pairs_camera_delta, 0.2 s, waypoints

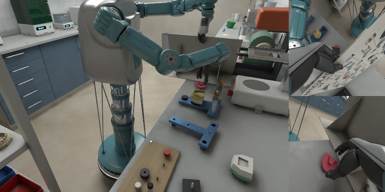R 335 -95 1022, 1 86 52, -13 -51 85, 70, tips 15 4 124, 24 89 125, 6 89 125. L 344 -326 1029, 33 46 83, 35 -87 34, 0, tips 17 -39 124, 25 -52 126, 9 -51 125. Base. Camera 1399, -1 -86 -52

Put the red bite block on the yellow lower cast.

R: position x=+2 y=+26 z=+15 rotation rx=+0.0 ry=-0.1 rz=+0.0 grip=+1 thumb thumb_x=+0 thumb_y=+0 thumb_z=+0 index index_x=+0 index_y=+0 index_z=+0 middle middle_x=+0 middle_y=+0 middle_z=+0 | L: position x=+0 y=+1 z=-1 rotation rx=-0.3 ry=+0.0 rz=+0.0 thumb thumb_x=+3 thumb_y=-25 thumb_z=-11 index index_x=-3 index_y=+10 index_z=-4 middle middle_x=-4 middle_y=+13 middle_z=-7 | base forward=+0 left=+0 turn_left=+0.0
